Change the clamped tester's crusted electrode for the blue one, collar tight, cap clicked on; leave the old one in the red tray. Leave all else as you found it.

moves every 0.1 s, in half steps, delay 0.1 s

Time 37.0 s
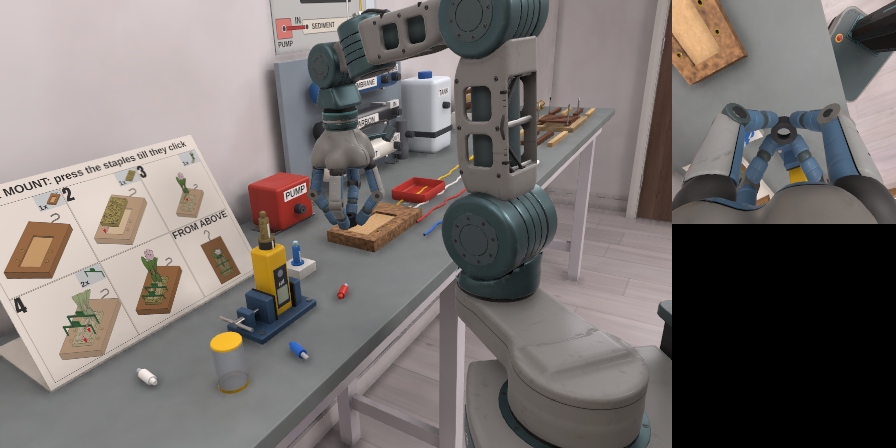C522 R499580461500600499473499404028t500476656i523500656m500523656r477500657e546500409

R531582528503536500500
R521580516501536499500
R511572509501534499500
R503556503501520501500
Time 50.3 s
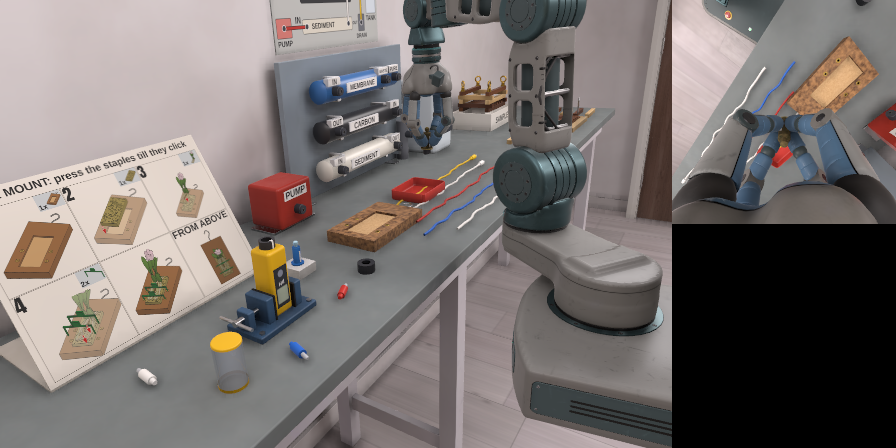C522 R545562525500600500422500563010t500486657i515500657m500515657r486500657e580500461

R504526572500466500500
R505528579501464501500
R505530579501464501500
R506530581501466501500
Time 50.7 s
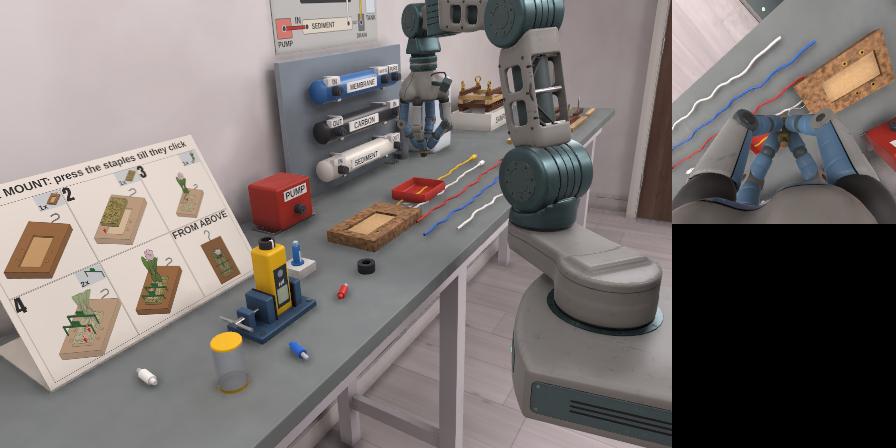C522 R546567539500600499410500543010t500486657i515500657m500515657r486500657e577503474

R504532581503466500500
R505536579503464500500
R504542575501464501500
R503550568501466501500
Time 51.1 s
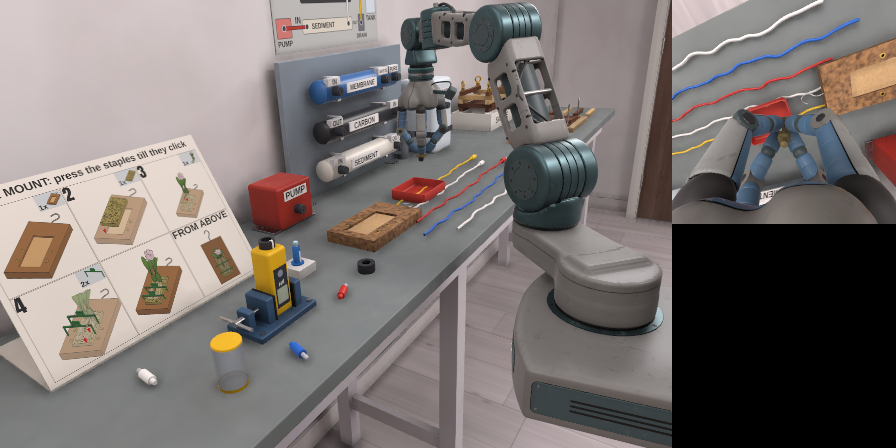C522 R547575558500600499401500515010t500486657i515500657m500515657r486500657e574509489

R503556557503466500500
R501554537503464500500
R500548521501468499500
R501534510503480500500
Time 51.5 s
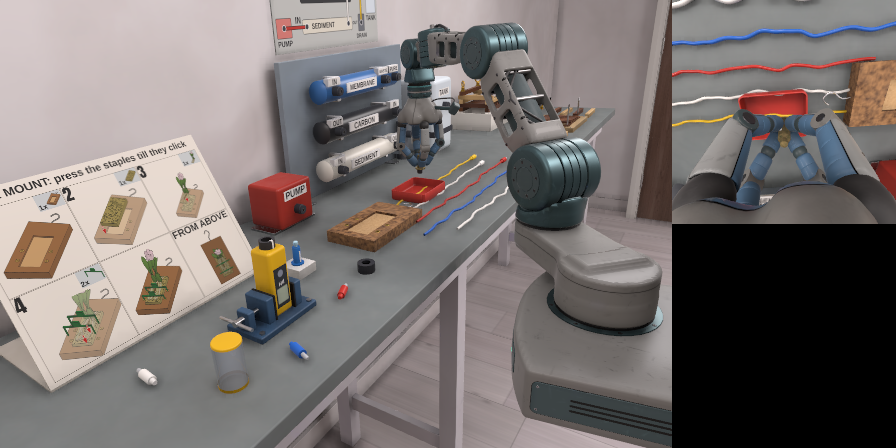C522 R548587568500600499401500489010t500486657i515500657m500515657r486500657e573517500

R498522504
hold
R500502500500500500500
hold
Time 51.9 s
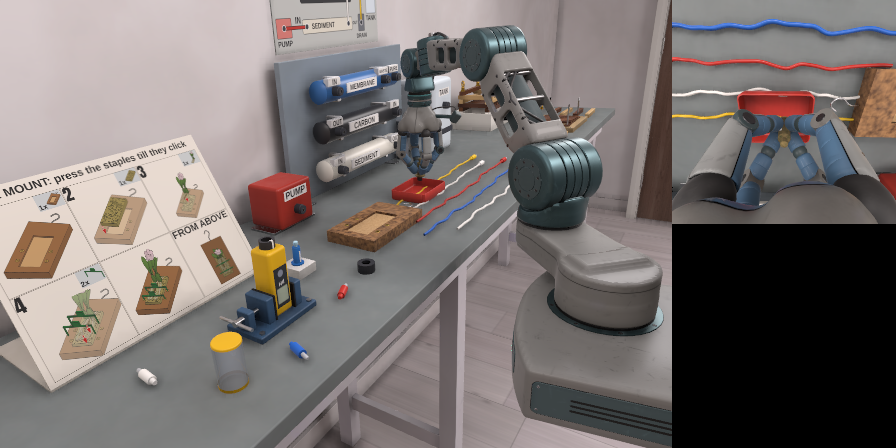C522 R548591569500600500402500483010t500486657i515500657m500515657r486500657e573519502

hold
hold
R499506499
R499516499
R501532499
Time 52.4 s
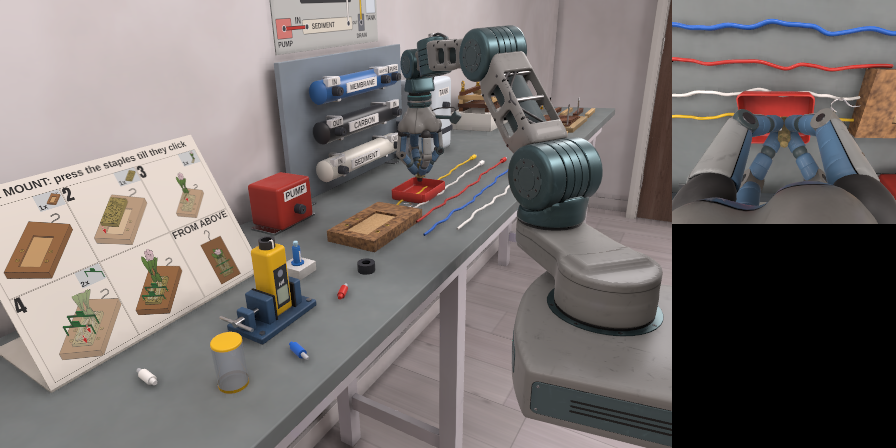C522 R548591569500600500402500483010t500486657i515500657m500515657r486500657e573519502

R500542500
R500540500
R500530500
R501518499
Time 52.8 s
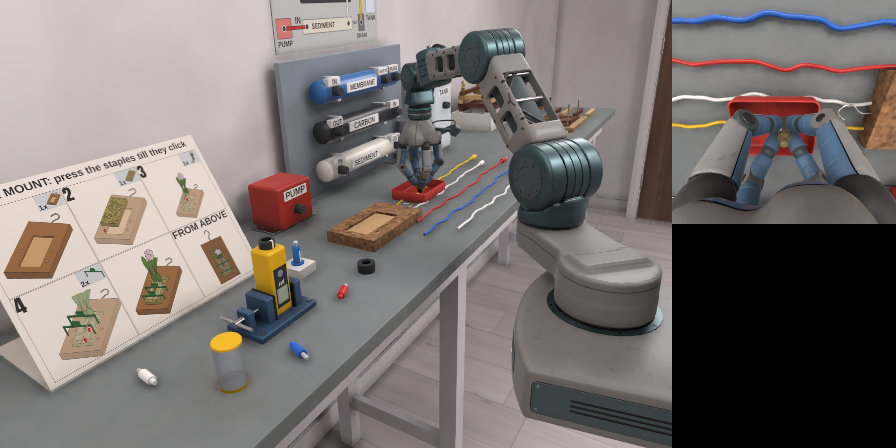C522 R548600569500600500402500483010t500486657i515500657m500515657r486500657e572520503

R500508500
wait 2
R500500500
hold
Rt500507497i489500495m501488494r511500495
R500500500500504500500t500502499i496500498m500496498r504500498
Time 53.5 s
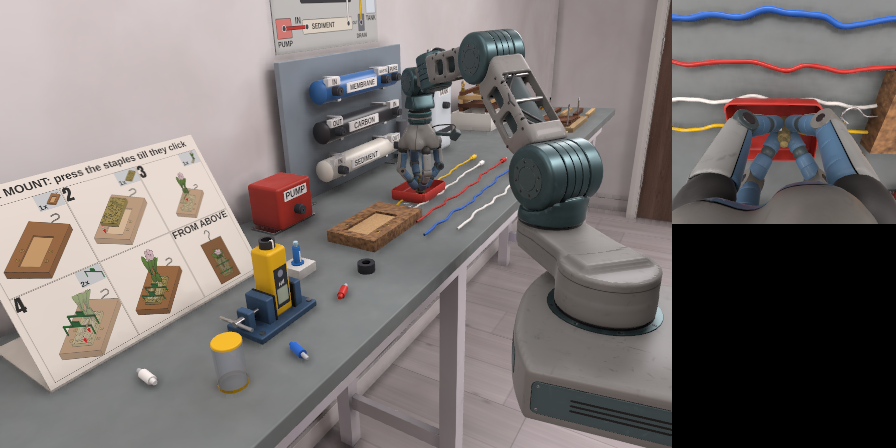C522 R548602569500600500402500483010t500486657i515500657m500515657r486500657e572520503

R500500500500508500500t500499500i501500500m500501500r499500500
R500498500t500497500i503500500m500503500r497500500
R500492500t500495500i505500500m500505500r495500500
R500478500t500491500i509500500m500509500r491500500
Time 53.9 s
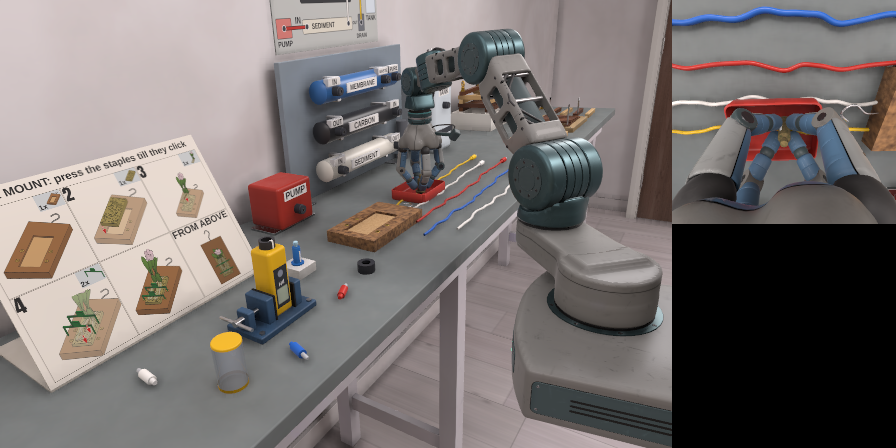C522 R548601569500600500401500486016t500483657i518500657m500518658r483500657e572520503

R499460499t500493500i506500500m500506500r493500500
R497436497500498500500
R492422488500494500500
R475424466500492500500
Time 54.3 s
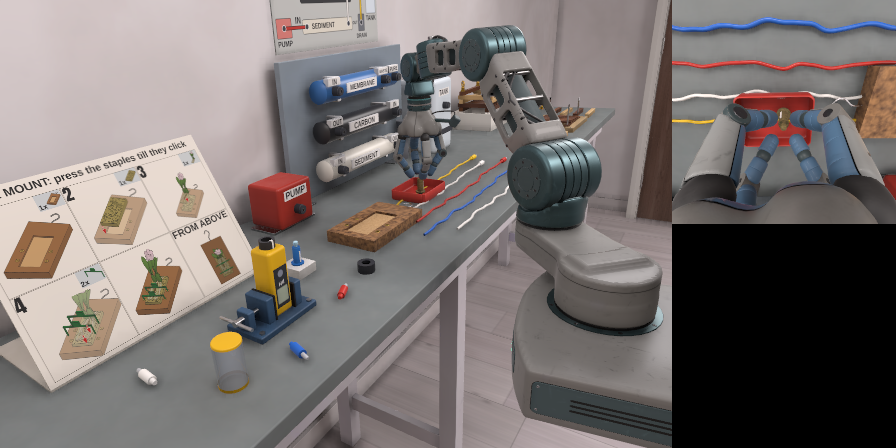C522 R547591568500600500401500485030t500475657i524500657m500524657r476500657e572519501

R456436440499492499500t500497500i503500500m500503500r497500500
R442456422499492499500
R434474414499492499500t500498500
R433486412499492501500e491472446
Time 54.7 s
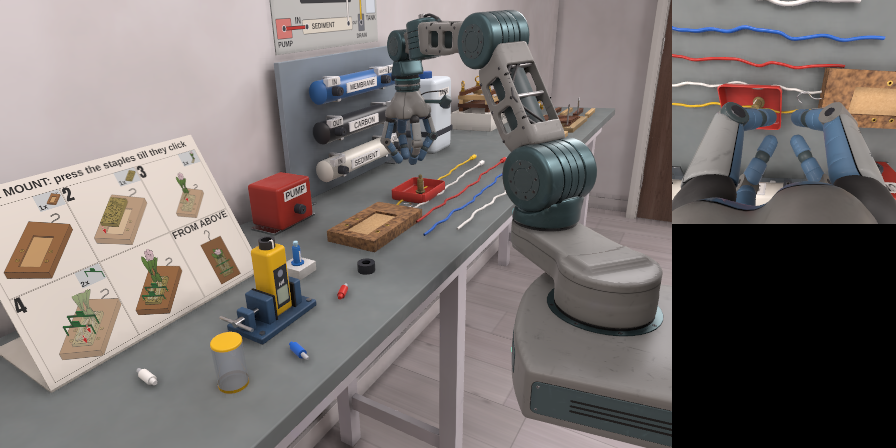C522 R539580558500600501402500480034t500473657i526500657m500526657r474500657e570512492

R432492411499492501500e492478450
R434496411499494499500e488482451
R432498411499494499500e482484454
R430496409499492501500
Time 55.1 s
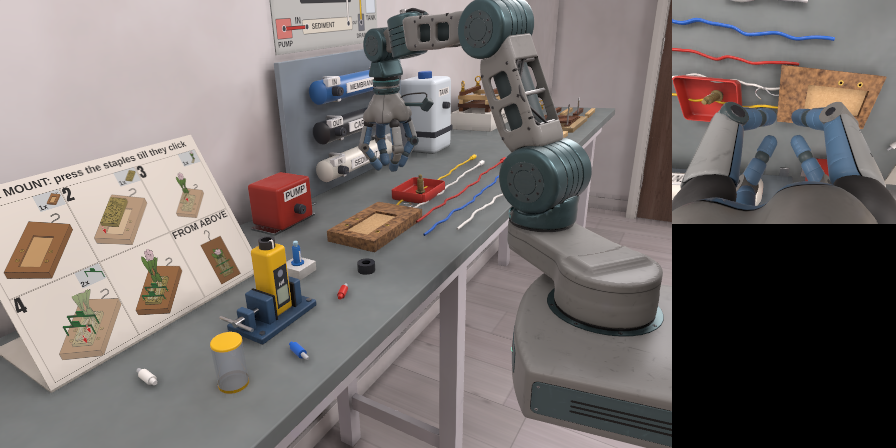C522 R525577539500600501403500475036t500472657i527500657m500527658r473500657e568507480

R432496411499492501500
R433496409497492500500
R432498411499492499500
R432496411500492500500
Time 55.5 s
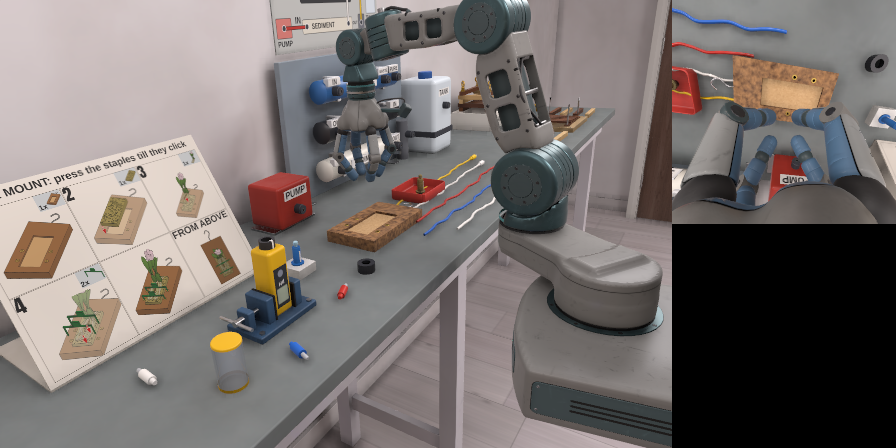C522 R510577519500600500405500469036t500472657i527500657m500527658r473500657e564504471

R432496411499492501500
R432496411499492501500
R433498412499492499500
R432498411500492500500
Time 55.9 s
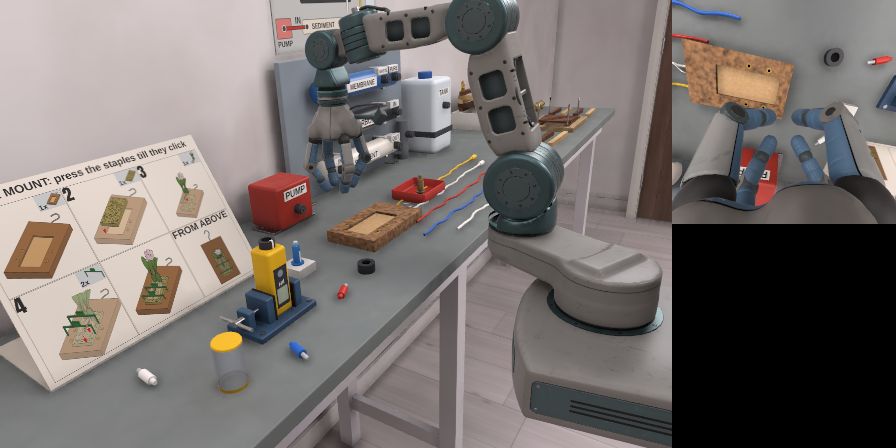C522 R494576498500600500407500463036t500472657i527500657m500527658r473500657e558503464

R432502411500492500500
R434510411499492501500
R436520415499492501500
R448536431500492500500
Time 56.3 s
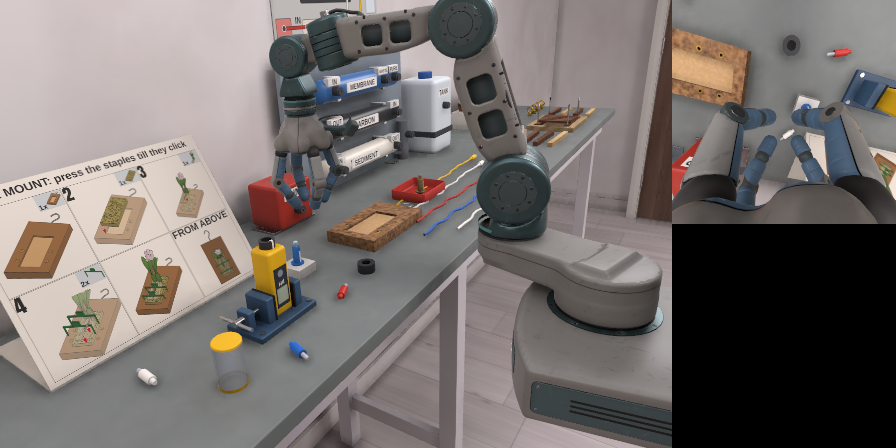C522 R481577481500600500409500459036t500472657i527500657m500527658r473500657e549504457

R461548449500494500500
R479544471499496501500
R492530488
R500516497
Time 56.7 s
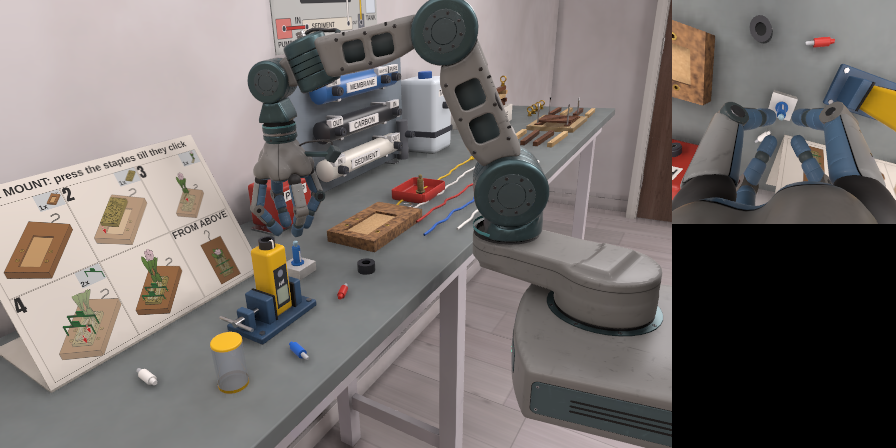C522 R473586469500600500411500455036t500472657i527500657m500527658r473500657e541505454

hold
hold
hold
hold
R503508506t500505500i496500500m500495500r505500500
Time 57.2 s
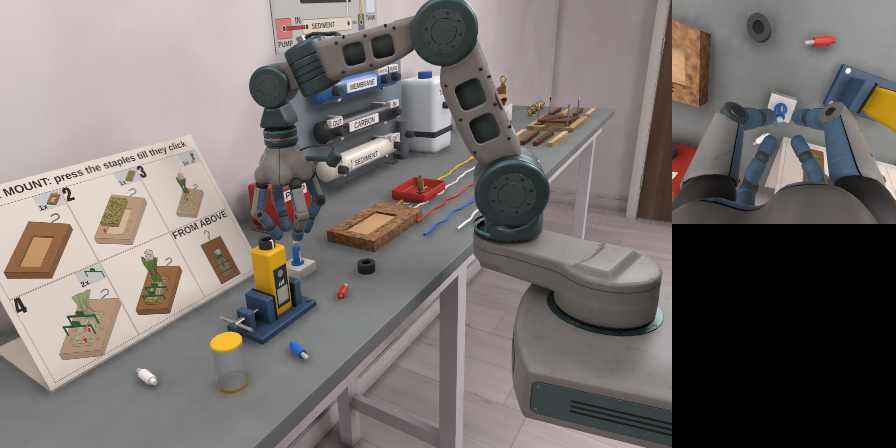C522 R473587469500600500411500455036t500472657i527500657m500527658r473500657e541505454

R505520509
R505538506t500505500i496500500m500495500r505500500
R501550501t500502499i498500499m500497499r503500499
R500548500t500505498i493500497m500492497r508500497
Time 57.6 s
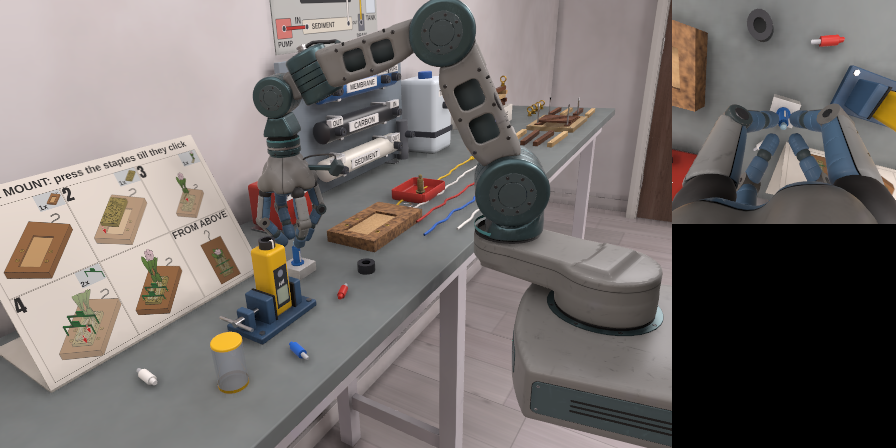C522 R473593470500600500411500454025t500478657i523500657m500522658r478500657e541506455

R501538501t500501499i499500499m500498499r502500499
R501522501t500503499i495500498m500494498r505500498
R500510500t500502502i500500502m500498502r501500502
R500504500t500502501
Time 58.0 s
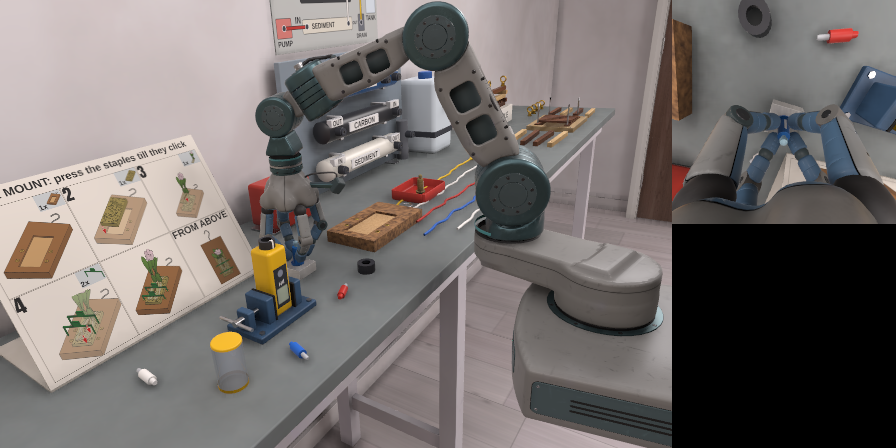C522 R473600470500600500411500454017t500481656i519500655m500517656r482500655e538507455

Rt500503501i499500502m500498502r501500502
Rt500505500i497500501m500496500r504500500
Rt500503500i496500500m500494500r505500500
Rt500499500i495500500m500499500r503500500
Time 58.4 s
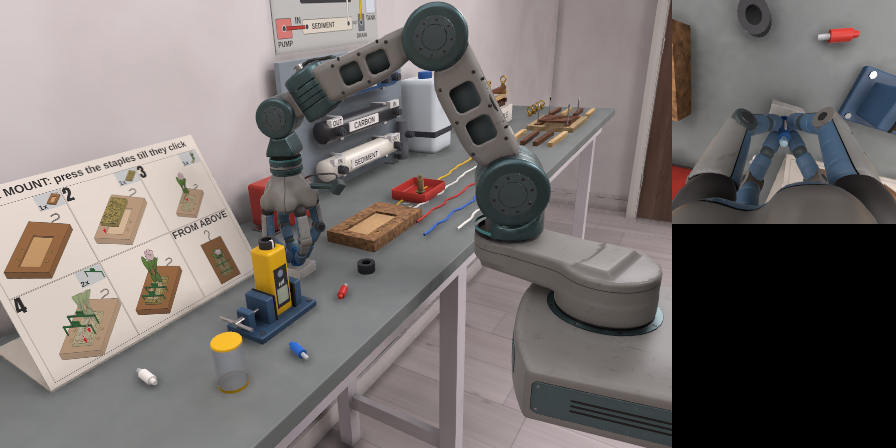C522 R473600470500600500411500455013t500484658i518500657m500516658r484500658e538507455

R500496500i495500500m500500499r500500499
R500488500t500505498i496500498m500493496r505500497
R500468500t500509496i491500494m500487493r512500494
R500448497t500510496i490500494m500486494r513500494
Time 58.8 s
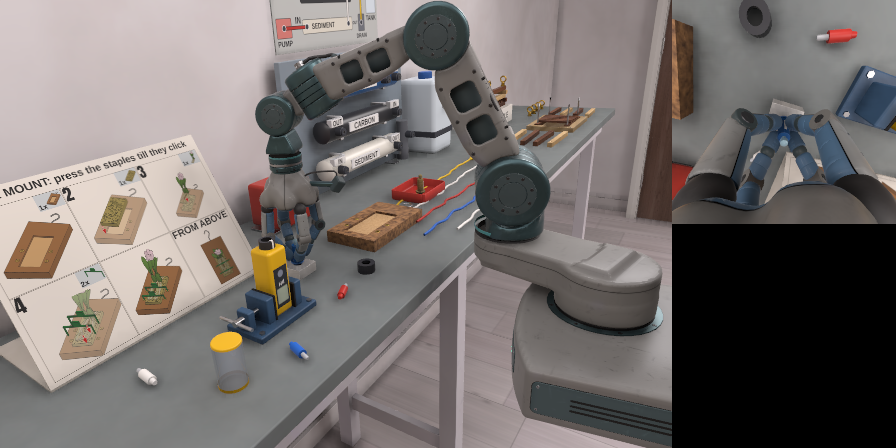C522 R473598470500600500411500455012t500484658i516500658m500515658r484500658e539507455

R498424491t500508496
R498408483t500508496i489500494m500486493r513500494
R493404463t500509496i488500494m500484492r514500493
R491410443t500510495i487500493m500483491r516500492e505494479
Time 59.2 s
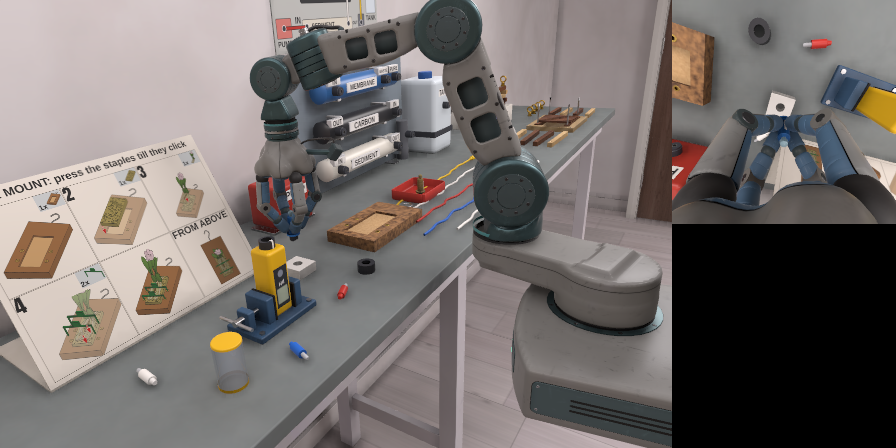C522 R473582467499600500411499455011t500485657i515500657m500514658r485500658e543505453

R488428422t500511494i486500492m500482490r516500491
R486444407t500511495
R482452397i486500493
R483458399
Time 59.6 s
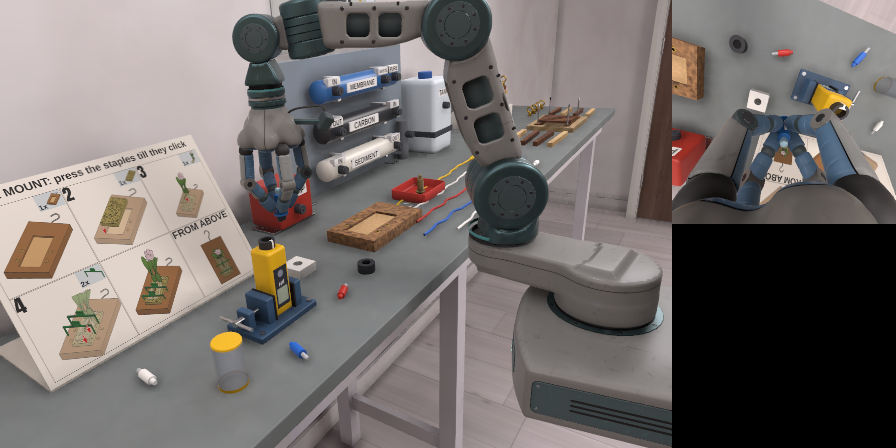C522 R470567450500600500411500455010t500485657i515500657m500514658r486500657e543503447

R487472412
R490490427
R493510454
R497520481
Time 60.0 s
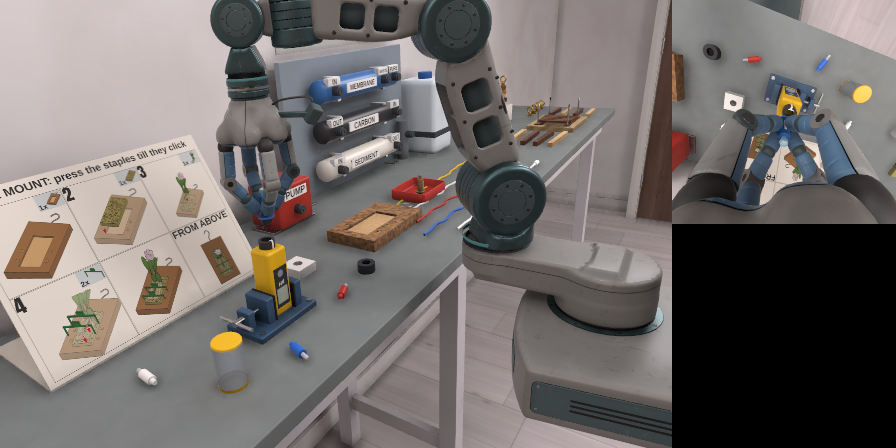C522 R468562434500600500411500455010t500485658i515500657m500514658r486500657e540503439

R500516497
R500506500
hold
hold
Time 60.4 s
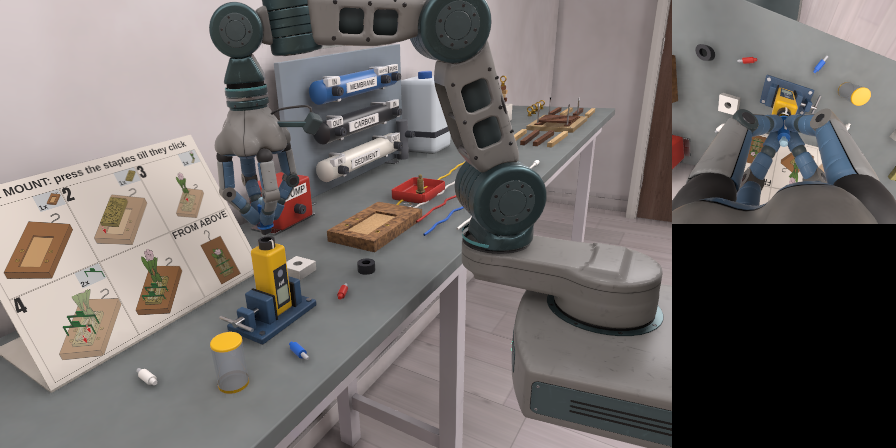C522 R467565431500600500411500455010t500485658i515500657m500514658r486500657e539503438

hold
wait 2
R500506500500510500500i487501493m501482490
R497514500500518500500
R497516500
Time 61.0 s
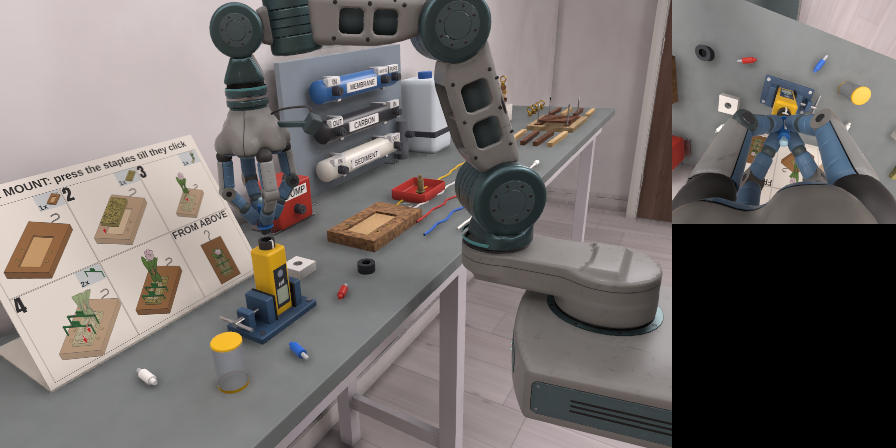C522 R467565431500600500410500457010t500485658i515500657m500514658r486500657e539503438

R500514500500504500500
R501512501m501482490
R500512500m501482490
R500514500t500511494i488501494m501482490r516501491
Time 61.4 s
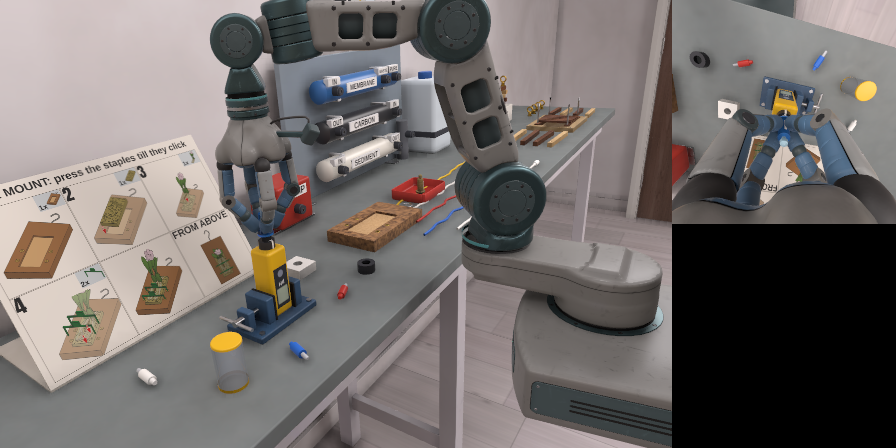C522 R467568431500600500407500462010t500485658i515500657m500514658r486500657e539503438

R500514500i488501494m501482490r516501491
R500508500i488501494m501481490
Ri488501494m502482490
R500504500i488501494m502482490
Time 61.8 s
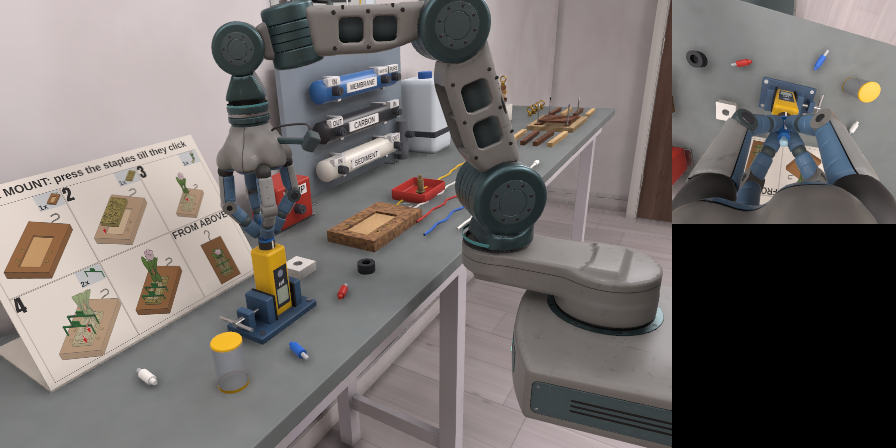C522 R467570432500600500407500462010t500485657i515500657m500514658r486500657e539504438

Ri488501494m502482490
Rt500508496i491501496m501486493r512501494
R500504500501504499500t500503499i497500499m500495498r504500498
R500504500501508499500t500499500i501500500m500501500r499500500
R500502500t500497500i503500500m500503500r497500500
R500496500t500495500i505500500m500505500r495500500
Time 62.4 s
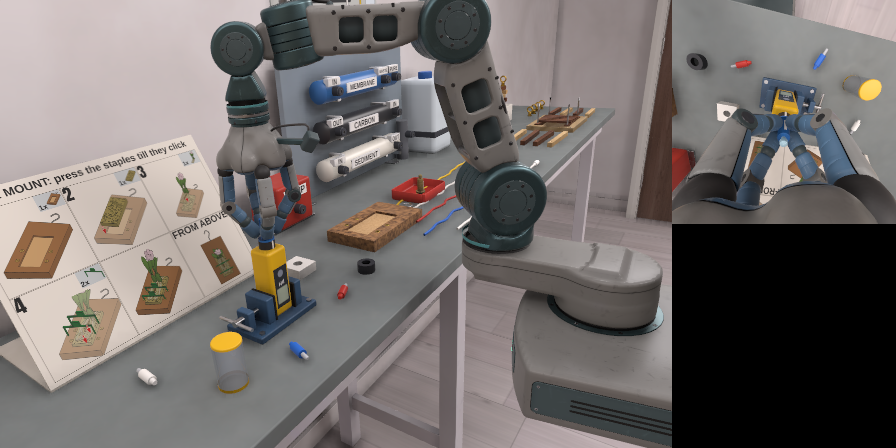C522 R467571432500600500406500465013t500483658i516500657m500516658r484500658e539504438

R500484500t500490500i511500500m500512499r489500500
R500468500500498500500t500493500i507500500m500510499r492500500
R501450499500486500500m500506499
R503440503500472500500m500501500e498502507
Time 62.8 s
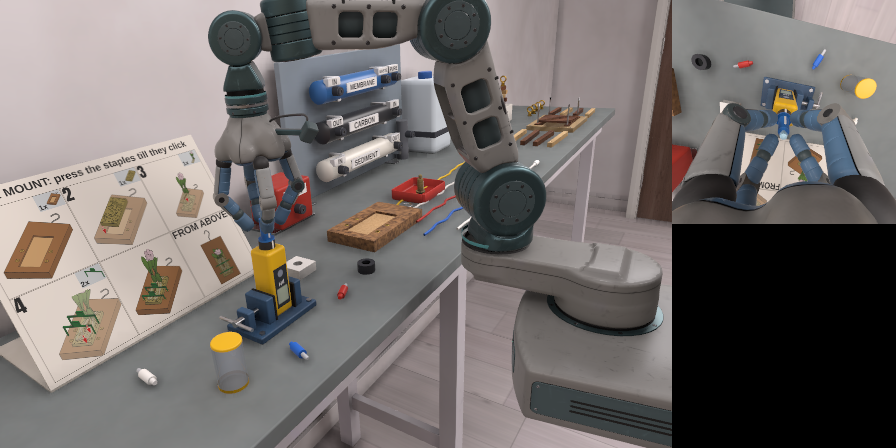C522 R467567431500600500406500465031t500475658i525500657m500525658r476500658e539503438

R515450513500464500500e509500516
R531468531500462500500t500494500i506500500m500505500r494500500
R550488546500462500500t500487500i513500500m500513500r487500500
R564504558500462500500m500512500
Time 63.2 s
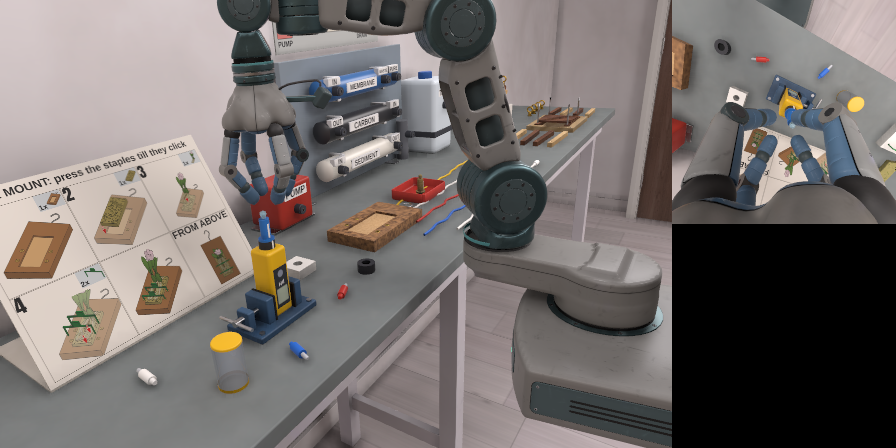C522 R470557434500600500417500444035t500473658i526500657m500527658r473500658e542503440

R571516565499464499500
R572522567499464499500
R572526564501464499500
R572528564501464499500
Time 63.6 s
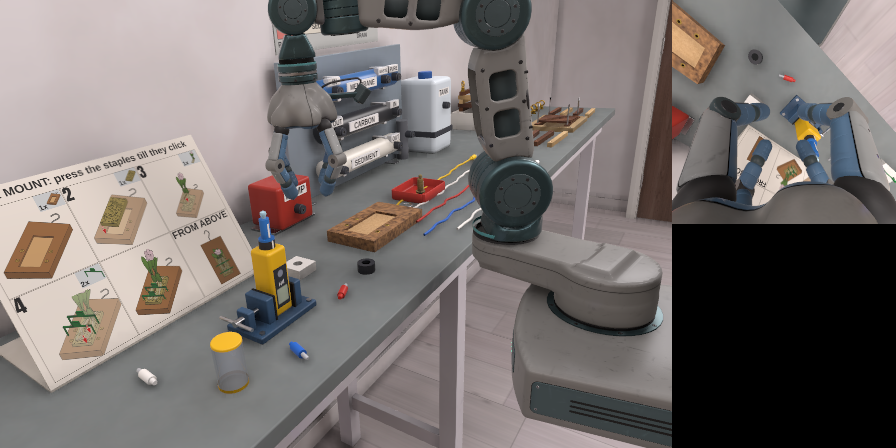C522 R486560449500600499439499421058t500462658i538500657m500538658r462500658e556501448

R571532563501464499500
R563544559500464500500
R552562548500464500500
R541578536500464500500
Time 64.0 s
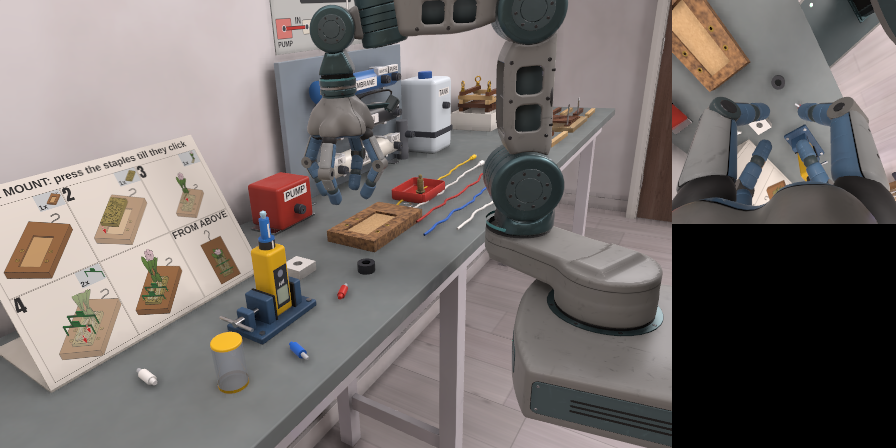C522 R499567461500600500459500409058t500462658i538500657m500539658r462500658e571500453

R529588525501462499500
R519590518501462499500
R511582509500464500500
R506570503500468500500
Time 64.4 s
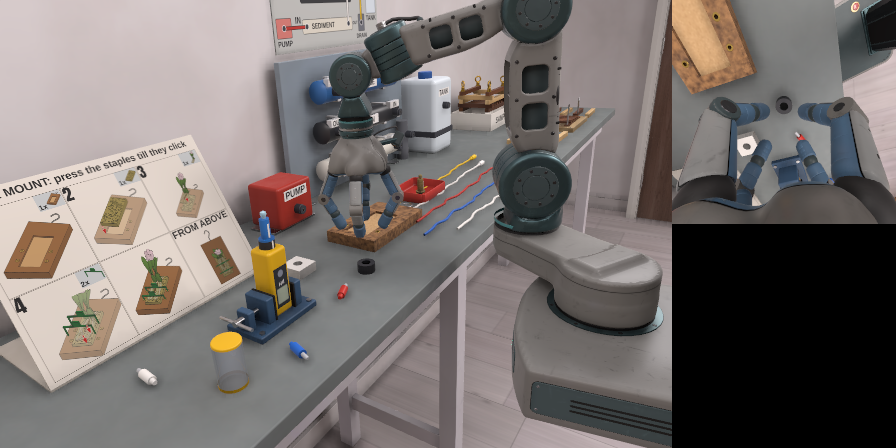C522 R506587467501600500489500401058t500462658i538500657m500539658r462500658e574500456

R501548501501480501500
R500528500
R500512500
R500504500
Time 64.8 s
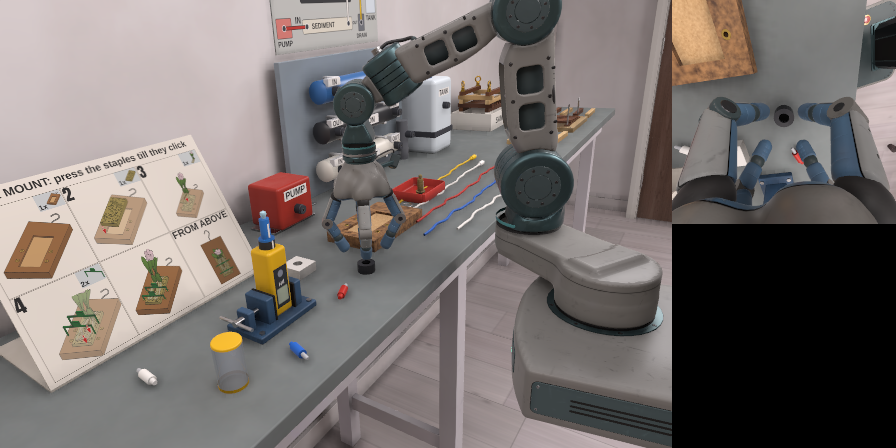C522 R507597468500600500501500400058t500462658i538500657m500539658r462500658e571501457

R500500500500500500500
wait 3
R500506500t500502499i498500499m500497499r503500499
R501516499t500506498i491500497m500491497r509500497
R501528499t500502499i498500499m500497499r503500499
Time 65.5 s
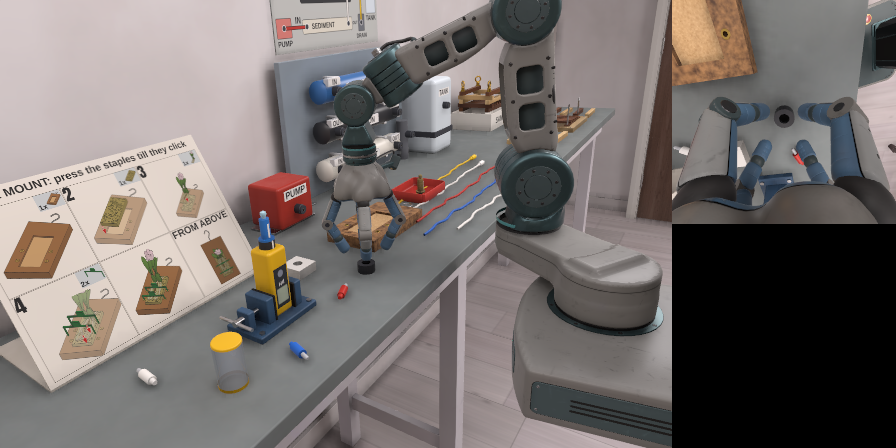C522 R507597468500600500501500400057t500462657i538500657m500538657r462500658e571501457

R499538499t500504499i493500498m500493498r507500498
R499536499t500502502i499500502m500499502r501500502
R500528500t500508502i493500502m500493502r507500502
R503516500t500510501i492500502m500492502r508500502
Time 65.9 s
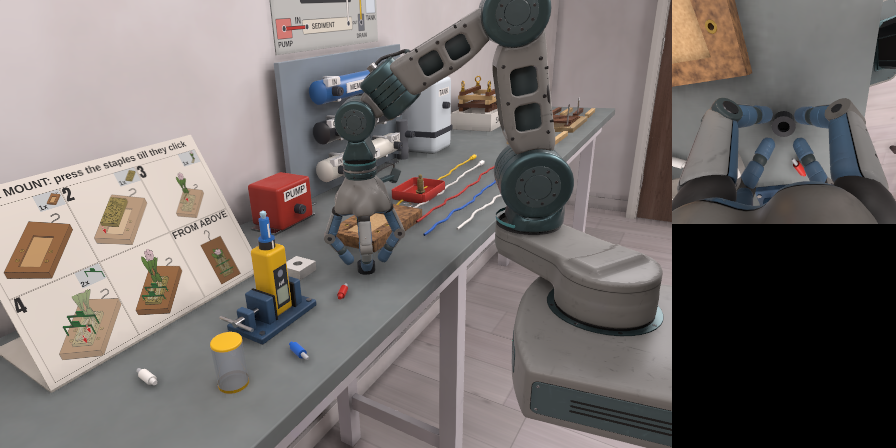C522 R507604467500600500501500400045t500467656i531500656m500531656r469500656e567501457

R500508500t500511499i490500500m500490500r510500500
R500504500t500505498i494500498m500494498r506500498
Rt500507496i489500494m500488494r512500494
Rt500511495i482500491m500482491r518500491
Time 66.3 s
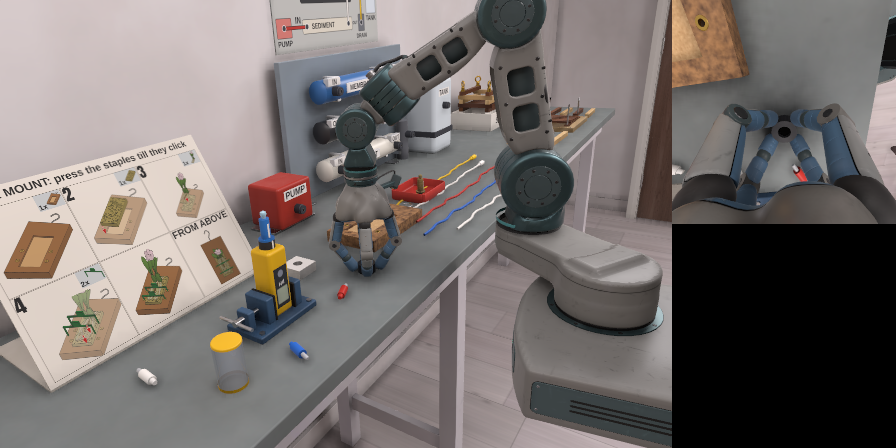C522 R507607467500600500501500400030t500476658i525500658m500525658r475500658e566501458

Rt500511495
R500498500
R500494500
R500486500
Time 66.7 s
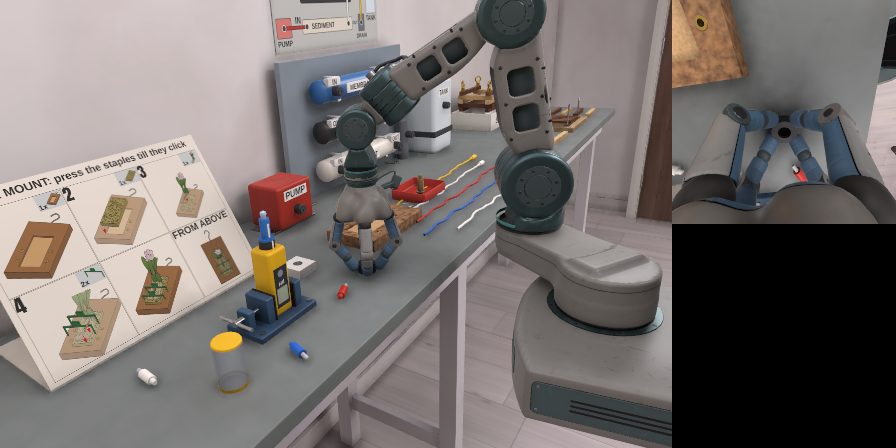C522 R507607467500600500501500400028t500477656i524500657m500524657r477500657e566501458

R499470499
R499452499500496500500
R493430495500484500500
R488414490499470499500
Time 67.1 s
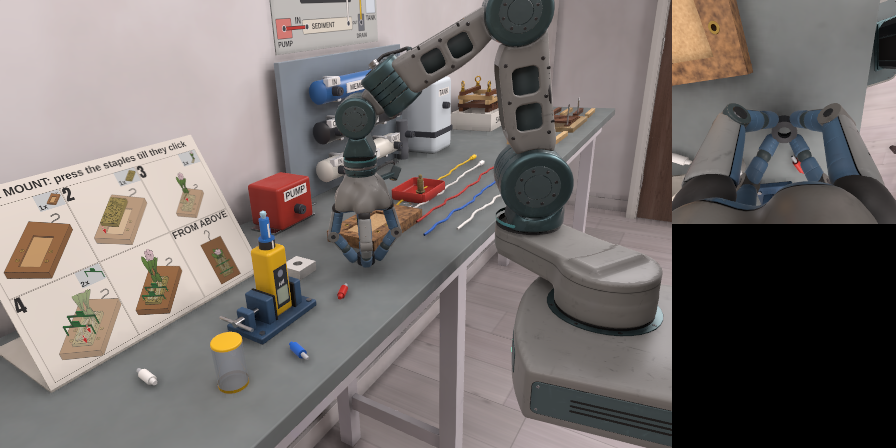C522 R507601467500600500502500400028t500477656i524500657m500524657r477500657e569501457

R480406481499462499500
R470404473500460500500
R459410464500460500500
R450420454500462497500
